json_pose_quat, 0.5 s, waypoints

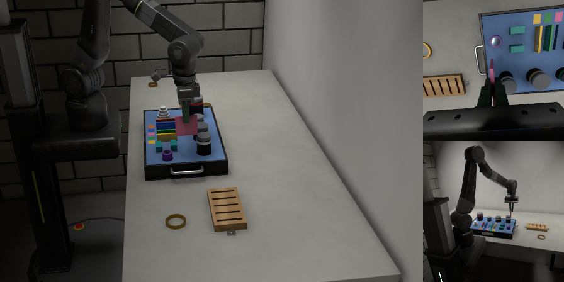R 405 -292 205, 0 -1 -100, 0 100 -1, 5. Base. Camera 314 -1698 903, 11 87 -49, 99 -13 -1
{"arm": {"position": [0.405, -0.292, 0.205], "rotation": [0.001, -0.001, -1.000, 0.003], "gripper": 0.005}, "base": [0.000, 0.000, 0.000]}

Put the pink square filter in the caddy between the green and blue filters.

{"arm": {"position": [0.354, -0.131, 0.184], "rotation": [0.002, -0.001, -1.000, 0.000], "gripper": 0.000}}
